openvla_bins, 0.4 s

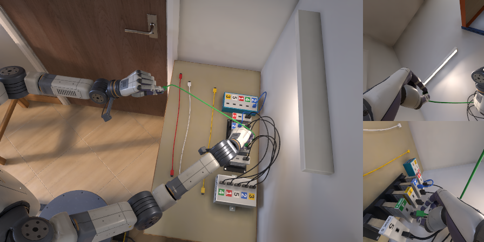R 258 94 1117, 57 41 71, 19 -91 37, 7, tips 15 31 125, 16 62 126, 7 44 74, -10 40 66, -21 39 60. L -72 -105 944, 96 8 27, -29 27 92, 0, tips 15 -36 125, 16 -55 126, 7 -45 62, -10 -44 56, -22 -42 51. Base. Camera 2000, 4 -40 -91

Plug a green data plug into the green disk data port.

128 128 128 128 128 128 0 129 136 125 129 119 126 128 128 126 128 128 126 128 128 126 128 128 128 128 128 128 0 128 128 128 128 128 128 128 128 128 128 128 128 128 128 128 128 128 128
